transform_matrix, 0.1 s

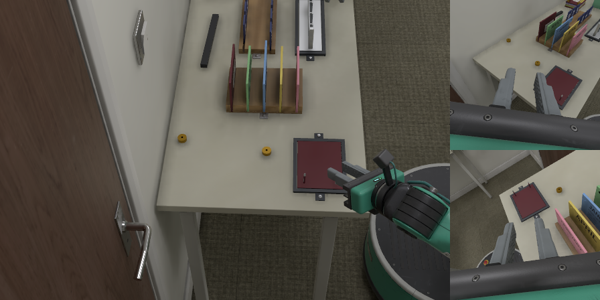R 465 -177 300, 14 84 -52, 94 -28 -19, 26. L 477 381 308, 58 -71 -39, -81 -58 -14, 26. Base. Camera 606 1165 1345, 8 -62 -78, -100 -6 -5
right matrix: 0.308 0.941 0.141 0.465 0.466 -0.278 0.840 -0.177 0.829 -0.193 -0.524 0.300; gripper: 0.026
left matrix: 0.122 -0.805 0.580 0.477 -0.399 -0.575 -0.714 0.381 0.909 -0.144 -0.392 0.308; gripper: 0.026
base: 0.000 0.000 0.000

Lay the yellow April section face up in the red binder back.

right matrix: 0.358 0.921 0.156 0.461 0.367 -0.292 0.883 -0.161 0.858 -0.259 -0.443 0.286; gripper: 0.024
left matrix: 0.041 -0.851 0.523 0.490 -0.304 -0.510 -0.805 0.331 0.952 -0.126 -0.280 0.300
